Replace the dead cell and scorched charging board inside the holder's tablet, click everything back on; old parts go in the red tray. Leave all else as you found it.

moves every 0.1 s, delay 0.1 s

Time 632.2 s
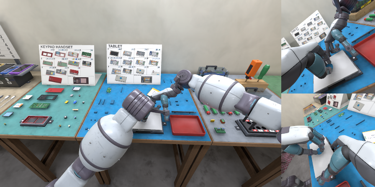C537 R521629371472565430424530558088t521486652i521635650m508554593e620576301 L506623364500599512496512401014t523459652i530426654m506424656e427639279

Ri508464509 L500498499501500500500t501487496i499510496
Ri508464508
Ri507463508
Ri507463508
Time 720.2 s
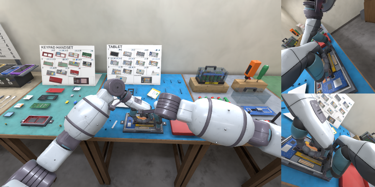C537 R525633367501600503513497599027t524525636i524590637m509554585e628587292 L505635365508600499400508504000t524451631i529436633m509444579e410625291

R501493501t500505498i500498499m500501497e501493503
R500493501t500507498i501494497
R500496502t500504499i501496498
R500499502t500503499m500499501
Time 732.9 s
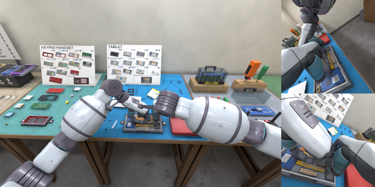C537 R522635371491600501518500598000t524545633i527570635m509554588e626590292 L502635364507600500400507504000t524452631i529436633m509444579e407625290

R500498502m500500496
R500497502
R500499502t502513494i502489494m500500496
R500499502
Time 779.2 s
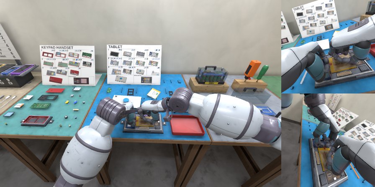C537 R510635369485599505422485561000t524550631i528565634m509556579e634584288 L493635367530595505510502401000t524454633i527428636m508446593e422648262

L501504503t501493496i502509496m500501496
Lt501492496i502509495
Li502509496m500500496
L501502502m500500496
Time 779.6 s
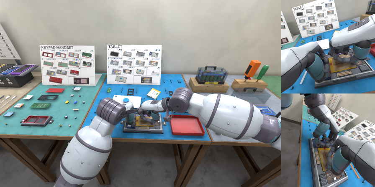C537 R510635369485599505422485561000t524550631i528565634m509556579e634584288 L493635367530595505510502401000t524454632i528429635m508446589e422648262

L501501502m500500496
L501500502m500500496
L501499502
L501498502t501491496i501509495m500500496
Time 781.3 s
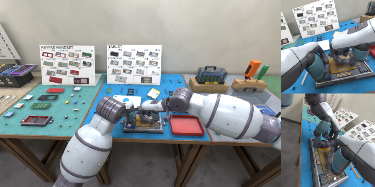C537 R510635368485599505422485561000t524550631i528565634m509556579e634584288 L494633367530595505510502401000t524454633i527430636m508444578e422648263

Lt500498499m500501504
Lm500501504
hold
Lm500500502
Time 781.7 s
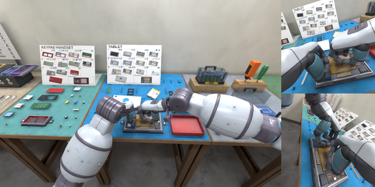C537 R510635368485599505422485561000t524550631i528565634m509556579e634584288 L494633367530595505510502401000t524454633i527430636m508445583e422648263

hold
hold
L500498501
L500495501
L500494502
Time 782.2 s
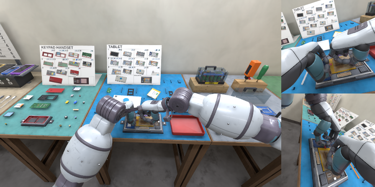C537 R510635368485599505422485561000t524550631i528565634m509556579e634584288 L494632367530595505510502401000t524454633i527430636m508445584e422648264

L500495502
hold
hold
hold
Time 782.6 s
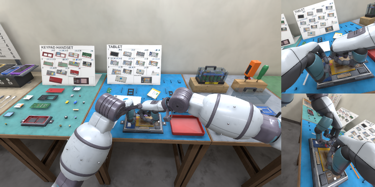C537 R510635368485599505422485561000t524550631i528565634m509556579e634584288 L494630367530595505510502401000t524454633i527430636m508445584e423647265

hold
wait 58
L492498506500500503500
L482495511500501507500
L471496517500502510500
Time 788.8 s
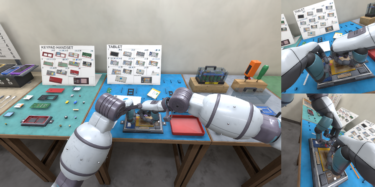C537 R510635369485599505422485561000t524550631i528565634m509556579e634584288 L492630368528596505510502401000t524454633i527430636m508445584e422647266

L464500519500502513500
L461501521501502514500
L463502520501502513500
L471506516500501510500
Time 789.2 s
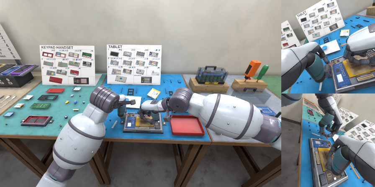C537 R510635368485599505422485561000t524550631i528565634m509556579e634584288 L476628376509599505506505400000t524454633i527430636m508445584e411639273

L481512510500501507500
L492518506500501504500
L497522503
L499520502
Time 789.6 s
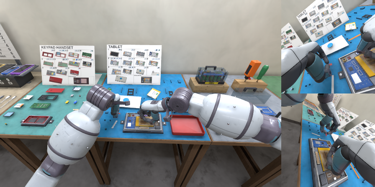C537 R510635369485599505422485561000t524550631i528565634m509556579e634584288 L468633379500600505505505400000t524454633i527430636m508445584e407639272

L499516501
L500512502e496501495
L500509502i500501499m500500501
L500506502t500499500i500501500
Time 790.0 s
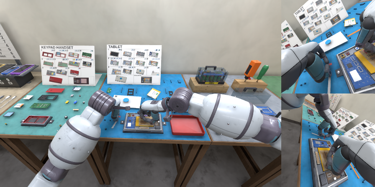C537 R510635369485599505422485561000t524550631i528565634m509556579e634584288 L468639379500600506505506400000t524453633i527431635m508445584e406639270

Lt500502501i500497501m500500502
L501504501t500503501
Li499496501
Lt500504501i499496501
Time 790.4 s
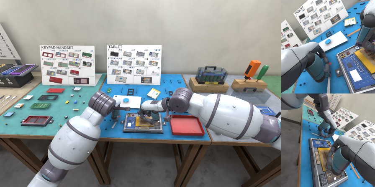C537 R510635369485599505422485561000t524550631i528565634m509556579e634584288 L468639379500600506505506400000t524453633i528430635m508445586e406639270

Lt500506501i499494501
Lt500506501i499494501
Lt500506501i499495501
Lt500505501i499496501
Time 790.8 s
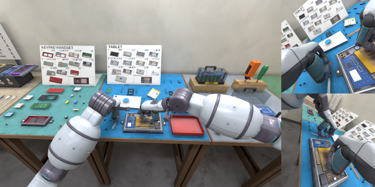C537 R510635369485599505422485561000t524550631i528565634m509556579e634584288 L468639379500600506505506400001t524457633i527425635m508445586e406639270

hold
Lt500504501
hold
hold
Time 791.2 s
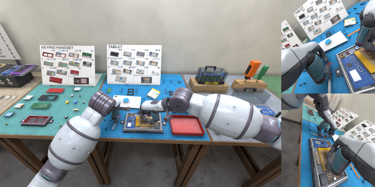C537 R510635369485599505422485561000t524550631i528565634m509556579e634584288 L468639379500600506505506400005t524460633i526424635m508445586e406639270

Lt500500501i500499500m500500507
Lt500497499i500502499m500500504
Lm501500500
Lm500500496
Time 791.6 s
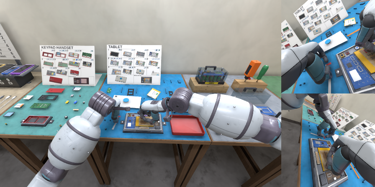C537 R510635369485599505422485561000t524550631i528565634m509556579e634584288 L468639379500600506505506400005t524460633i526424635m508446591e406639270

Lt500498500m500500496
Lt500498500i500501500m500500496
hold
Lm500500497
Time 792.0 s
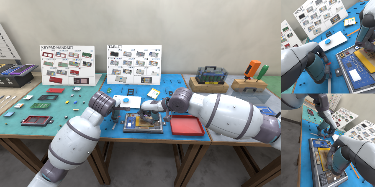C537 R510635369485599505422485561000t524550631i528565634m509556579e634584288 L468639379500600505505505400002t524458632i527426634m509445585e406639270

Lt500500501i500499501m500500506
Lm500499508
Lt500501502m500500508
hold
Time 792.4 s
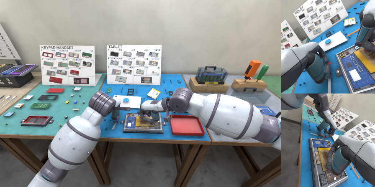C537 R510635369485599505422485561000t524550631i528565634m509556579e634584288 L468639379500600505505505400002t524458632i527426635m509445591e406639270

hold
hold
hold
hold
hold
hold
hold
hold
hold
Lt500502502
hold
hold
hold
hold
hold
Lt499502501
hold
hold
hold
hold
hold
hold
hold
hold
Lt500502502
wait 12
Lt500503501
hold
hold
hold
hold
L500502501
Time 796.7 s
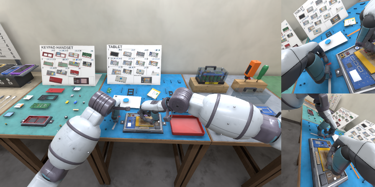C537 R510635369485599505422485561000t524550631i528565634m509556579e634584288 L468639379500600506505506400002t524459633i527425635m509446593e406639270

L500490501t499502502
L501477502t500500501i500501500
L503473501501504500500t500494499i500505500
L506479499501509499500t500493499
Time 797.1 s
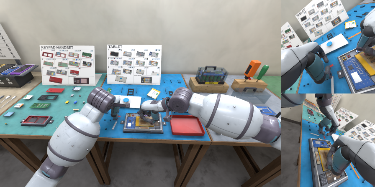C537 R510635369485599505422485561000t524550631i528565634m509556579e634584288 L468633379500600506504506400004t524460634i527426635m509446593e406638272

L508490497500514498500t500494499i500505500
R501512501 L509497497500517498500t500496499i501505500
R501500501 L510502496501518498500t500497500i500505500
R501488501e503492501 L510502496501518498500t500497500i500504500
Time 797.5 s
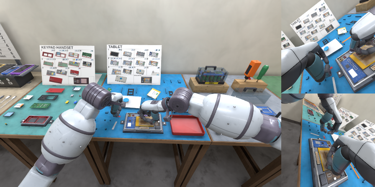C537 R510635368485599504422485561000t524550632i528565635m509556579e634583288 L472628377503600507480508402000t524453633i528433635m509446593e402636272

R499482501500505500500t500496503i499503502m500499503e503491502 L510501495501518498500t500496500i500502500
R498482499499510499500t498483507i497519507m500498509 L510499494501518498500t500500499
R497490498499514498500t497474508i495531508m499499509 L510500493501518498500t501498499i501503499m500500498
R497496500498516498500t498474507i496528506m499500508 L510501495501519497500m500500496
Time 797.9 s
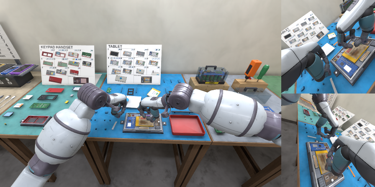C537 R510629368486599505428487568003t523541637i526575640m509554584e634581288 L476628375507600507458509410000t524452633i528434636m509446593e399634272

R497501500498517498500t500483504m499500507 L510502495501519497500
R497501500498517498500m500500505 L510501495501518498500t500498499i500502499m500500496
R496500499499517497500t501497500 L510501495501518498500m500500497
R496500499499518497500 L511501495500518497500m500500497
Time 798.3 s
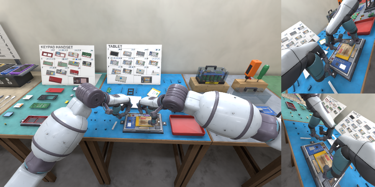C537 R508628368490599505449491586036t522519642i523597643m508554593e630585290 L482628372511599507433513426000t524451633i528435636m509446587e395631273

R496500500499518497500e486506510 L510501495500518498500
R497500500498517497500 L510501495501518498500
R497500500498517497500 L509501496501516498500
R496500499498517497500 L507502496500513498500
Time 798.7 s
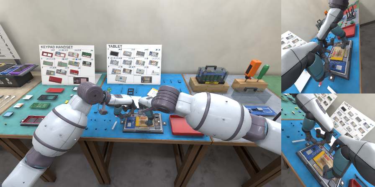C537 R507628368494600504473495596037t523519642i523597643m508554593e624588294 L486628370515599505417515446000t524451633i528435636m509446586e394629275

R496500499498517497500 L504504497500509499500
R496500500498517497500 L503507498500505499500
R496501500498516497500e480503512 L501511500t500499499
R497501499498515497500e481502511 L500514500i500501499
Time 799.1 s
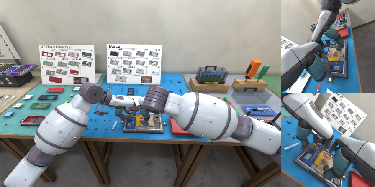C537 R506628367497600502495498600037t523519642i523597643m508554593e617590298 L488630369517599503413516454000t524451633i528435636m509446586e394629276

R498504500499511498500 L500513500
R498507500499507498500 L501510499
R500506500 L500507500
L500509500t501497499i501503498
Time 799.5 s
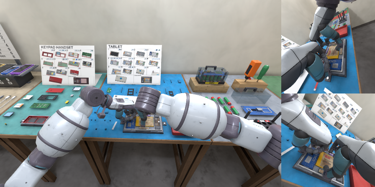C537 R505630367500600500510500600037t523519642i523597643m508554593e611592301 L487634369517599503413516454000t524451632i528435635m509446586e394630274

L501511500t501496498i501505497m500500497
R500501501500500500500 L501513500t501497499m500500496
L501513501i501504498
L501513501m500500497
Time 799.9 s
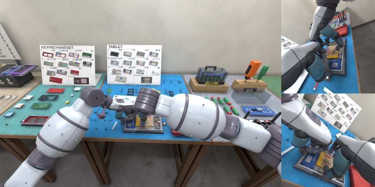C537 R505630368500600500510500600037t523519642i523597643m508554593e611592302 L487635369516599503413516453000t524450630i528435634m509446582e394630275

Lt501498500m500499497
Li501503498
Li501503499m500499498
R500505502 Lt501499501
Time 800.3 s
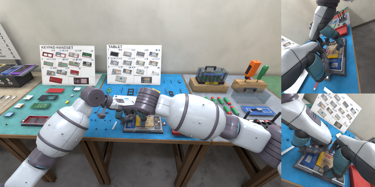C537 R505630368500600500509500600037t523519642i523597643m508554593e611592302 L487635369516599503413515453000t524450630i529435634m509445579e394630275

R500509502 Li500502499
R501510501 Lt500499501
R501508501
R500505502 Lt500500501
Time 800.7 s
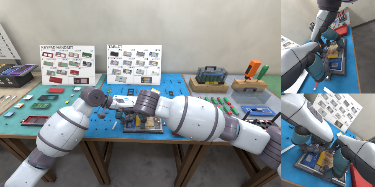C537 R506633367500600500509500600037t523519642i523597643m508554593e611593301 L487635369516599503413515453000t524450630i529435634m509444579e394630275

hold
hold
Rt500501497i500499497
Rt500503499i500497499 Li501502500
R500503502t501508499i501493499m500500496 Li501501500
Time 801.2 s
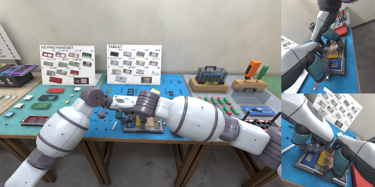C537 R506634368500600500509500600035t523520640i523596642m508554593e611594301 L487635369516599503413515453000t524450629i529435634m509444579e394630275

Rt501512499i501489499 Lt500500501
Rt502515497i502487497
Rm500500496
Rm500500496
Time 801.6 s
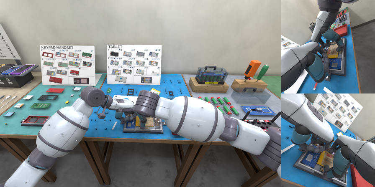C537 R506634368500600500509500600034t523521641i523595642m508555588e611594301 L487635369516599503413515453000t524450629i530434634m509444579e394630275

Rm500500496
Rm500500496
R500502502m500500496
R500501502
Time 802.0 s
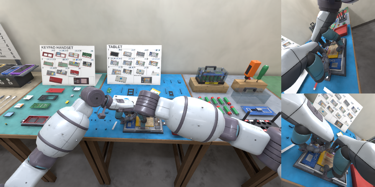C537 R506634368500600500509500600034t523521641i523595642m508555584e611594301 L487635369516599503413516453000t524450629i530434634m509444579e394630275

Rt501515497m500500496
R500500502
R500499502
Rm500501499
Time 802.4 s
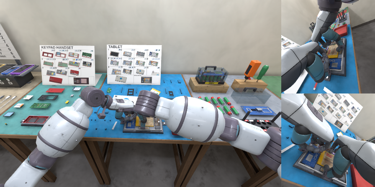C537 R506633367500600500509500600034t523521641i523595642m508555579e611594301 L487635369516599503413516453000t524450628i530434634m509444579e394630275

R500498502
R500498501
R500496502
R500494502 Li500502499
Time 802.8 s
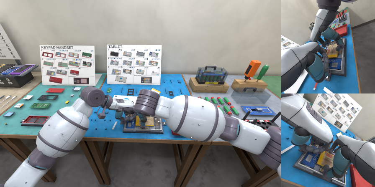C537 R506632367500600500509500600034t523521641i523595642m508556579e611594301 L487635369516599503413516453000t524450628i530434634m509444579e394630275

R500490501e501492504
R500489501
R500492502
hold
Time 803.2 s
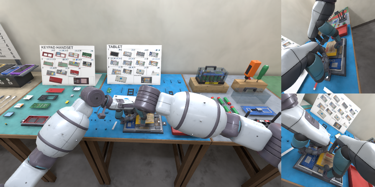C537 R505628368500600500509500600034t523521641i523595642m508556579e611591302 L487635369516599503413516453000t524450628i530434634m509444579e394630275

hold
hold
R505497501500496500500
R510493500499492501500
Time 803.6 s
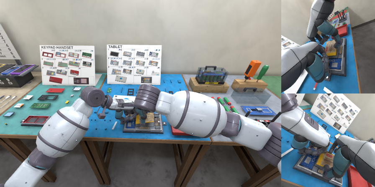C537 R505627367500600500509500600034t523521641i523595642m508556579e611591302 L487635369516599503413516453000t524450628i530434634m509444579e394630275

R517495500499488501500
R520499499499484501500
R522501499498482502500
R523502499498482502500e533488480
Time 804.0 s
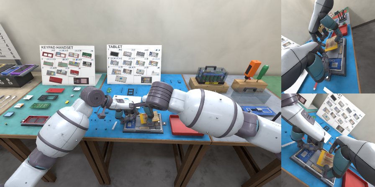C537 R513625366499600499486501599034t523521641i523595642m508556579e623587296 L487635369516599503413516453000t524450628i530434634m509444579e394630275

R524503499498482502500e532487479
R523502499498482502500e529487480
R523501499498482502500
R523501499498482502500
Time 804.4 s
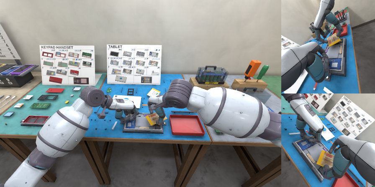C537 R523625365498600497460502592034t523521641i523595642m508556579e636581287 L487635369516599503413516453000t524450628i530434634m509444579e394630275

R523501500498482502500
R523501500498482502500
R523501499498482502500
R522501499498482501500
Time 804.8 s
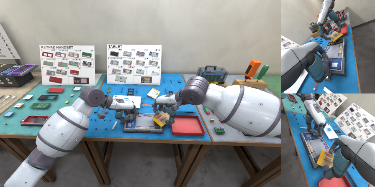C537 R533625364497600495437503578034t523521641i523595642m508556579e643577280 L487635369516599503413516453000t524450628i530434634m509444579e394630275

R522501499498481501500
R523502500498482502500
R523501500498482502500e508492492
R522502499498482501500
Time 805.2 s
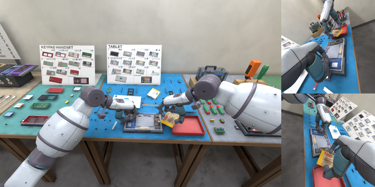C537 R542625362497600492419502558034t523521641i523595642m508556579e648574276 L487635369516599503413516453000t524450628i530434634m509444579e394630275

R522501499498482501500
R522502499498482501500
R522501500498482501500
R522501500498482501500
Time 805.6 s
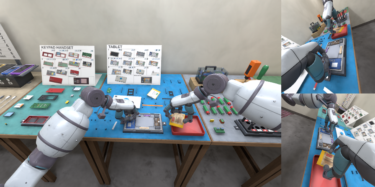C537 R550625362498600491408502538034t523521641i523595642m508556579e649574274 L487635369516599503413516453000t524450628i530434634m509444579e394630275

R521501499498482501500
R519502499498483501500
R515504500499487501500
R510506501499492500500e499499503
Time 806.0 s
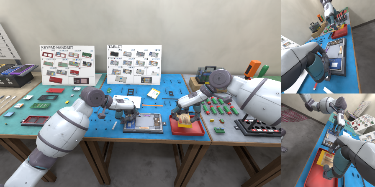C537 R559625360498599489401500512034t523521641i523595642m508556579e648575275 L487635369516599503413516453000t524450628i530434634m509444579e394630275

R505506501
R501503502499499499500
R500501502 Lt501500502
hold
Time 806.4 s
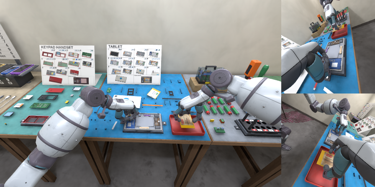C537 R560626360499599488400500509034t523521641i523595642m508556579e648574275 L487635369516599503413516453000t524450628i530434634m509444579e394630275

R500503501
R500510501
R499517500
R499519500
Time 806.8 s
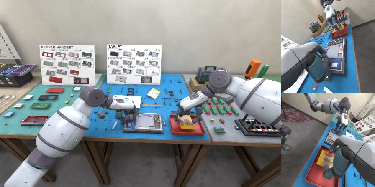C537 R560628360500599488400501509034t523521641i523595642m508556579e648574275 L487635369516599503413516453000t524450628i530434634m509444579e394630275

R499517501
R500514501
R500510501t500511498i501490498
Rt500504499i500497499
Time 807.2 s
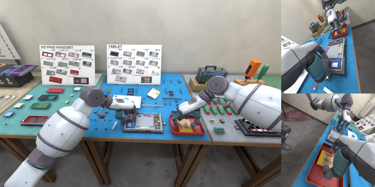C537 R560634359500599488400501509034t523521641i523595642m508556579e647577275 L487635369516599503413516453000t524450628i530434634m509444579e394630275

Rt500500501i500500501
R500500502t500499502i500501502
hold
Rt500498501m500499503
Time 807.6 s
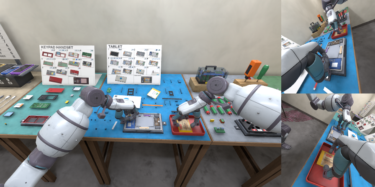C537 R560635360500599488400501509035t523520642i523596644m508556579e647578275 L487635369516599503413516453000t524450628i530434634m509444579e394630275

Ri500501500m500500507
R500500501t501501496i500500497m500499514
R500489501499501500500t501505490i501497491
R499480502500503500500t501508491i502493491e504489500
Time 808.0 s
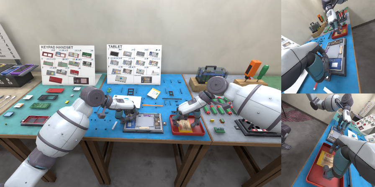C537 R560633359500599488400501509033t524521639i524595641m508554591e647577275 L487635369516599503413516453000t524450628i530434634m509444579e394630275

R494483503501509500500t501510494i502491494
R489493504501515500500t500509499i501490499
R486500504501518500500t500507500i501490500
R487502504501519499500i501489500
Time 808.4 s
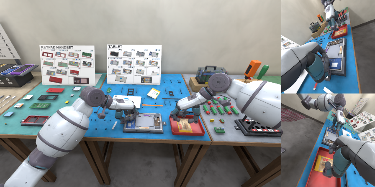C537 R557628360498599489403501525018t524531633i525585635m508554593e649574274 L487635369516599503413516453000t524450628i530434634m509444579e394630275

R487502504501519499500t500504500i500495500
R487502504502518499500t500506500i500495500
R486502504502518499500t500508500i500497500e503496497
R486502504502519499500t500497499i500497499m500500499
